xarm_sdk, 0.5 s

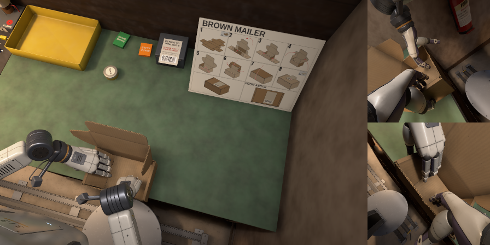R 211 -100 921, -41 -12 -90, 87 25 -43, 96, tips 15 -12 123, 21 106 124, 4 105 125, -13 106 122, -28 104 102. L 279 45 922, 0 -4 -100, -1 100 -4, 52, tips 14 -29 124, 21 -104 125, 4 -89 126, -12 -86 122, -30 -89 109. Base. Camera 208 -292 1871, 32 7 -94, 25 -97 1
right.set_servo_cartesian([210.7, -100.3, 921.4, -154.4, 0.2, 106.3])
right.set_gripper_position(850)
right.move_thumb(15.4, -12.0, 123.0)
right.move_index(21.1, 105.9, 123.8)
right.move_middle(4.1, 105.2, 124.9)
right.move_ring(-12.6, 106.4, 121.9)
right.move_little(-27.8, 104.2, 102.3)
left.set_servo_cartesian([279.0, 44.6, 921.6, -177.8, 0.1, -179.4])
left.set_gripper_position(462)
left.move_thumb(14.2, -29.3, 124.3)
left.move_index(21.5, -104.2, 124.8)
left.move_middle(4.2, -88.8, 125.7)
left.move_ring(-12.5, -85.7, 121.8)
left.move_little(-29.7, -89.2, 109.0)
base.move(0.0, 0.0, 0.0)

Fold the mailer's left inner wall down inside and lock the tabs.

right.set_servo_cartesian([208.9, -101.4, 912.5, -152.2, -0.2, 106.5])
right.move_thumb(15.2, -11.7, 123.3)
right.move_index(21.1, 106.0, 123.8)
right.move_middle(4.1, 128.2, 119.9)
right.move_ring(-12.4, 105.7, 122.1)
right.move_little(-27.7, 104.3, 102.5)
left.set_servo_cartesian([280.7, 44.6, 920.6, -177.8, 0.0, -179.4])
left.set_gripper_position(318)
left.move_thumb(14.2, -31.4, 124.3)
left.move_index(20.9, -83.8, 127.7)
left.move_middle(4.2, -80.2, 124.3)
left.move_ring(-11.7, -62.1, 118.1)
left.move_little(-28.7, -80.4, 109.8)
base.move(0.0, 0.1, 0.0)
